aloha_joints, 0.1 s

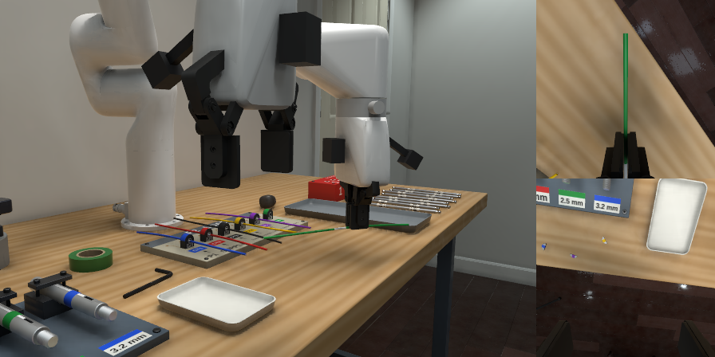R joints 27 13 8 107 -2 59 -145, 500 -38 987, 0 0 -100, 0 100 0, 89. L joints 74 28 -72 133 39 45 19, 497 309 874, 0 0 -100, 70 -71 0, 3. Camera 686 -372 1033, -45 88 -15, 89 45 0
[1.288, 0.486, -1.254, 2.314, 0.676, 0.789, 0.333, 0.04, 0.463, 0.232, 0.134, 1.873, -0.036, 1.038, -2.531, 1.00]

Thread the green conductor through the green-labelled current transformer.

[1.252, 0.327, -1.305, 2.425, 0.506, 0.693, -0.139, 0.07, 0.463, 0.232, 0.134, 1.873, -0.036, 1.039, -2.530, 1.00]
